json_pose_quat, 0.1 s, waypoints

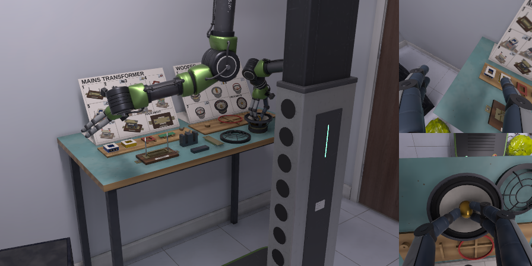R 370 -194 69, 0 7 -100, -7 99 7, 14, tips 0 -16 145, 12 15 146, -12 15 146. L 347 559 191, 74 27 -61, 41 -90 10, 126, tips 0 75 145, 12 -74 147, -12 -74 147. Base. Camera -975 1011 659, 78 -51 -35, -55 -84 -1
{"right": {"position": [0.370, -0.194, 0.069], "rotation": [0.003, -0.036, 0.999, 0.037], "gripper": 0.014, "thumb": [0.000, -0.016, 0.145], "index": [0.012, 0.015, 0.146], "middle": [-0.012, 0.015, 0.146]}, "left": {"position": [0.347, 0.559, 0.191], "rotation": [0.047, -0.873, -0.213, -0.437], "gripper": 0.126, "thumb": [0.000, 0.075, 0.145], "index": [0.012, -0.074, 0.147], "middle": [-0.012, -0.074, 0.147]}, "base": [0.000, 0.000, 0.000]}

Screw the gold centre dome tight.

{"right": {"position": [0.370, -0.194, 0.068], "rotation": [0.004, 0.148, 0.988, 0.035], "gripper": 0.000, "thumb": [0.000, -0.002, 0.139], "index": [0.012, 0.007, 0.143], "middle": [-0.012, 0.005, 0.142]}, "left": {"position": [0.347, 0.558, 0.192], "rotation": [0.047, -0.872, -0.213, -0.438]}, "base": [0.000, 0.000, -0.001]}
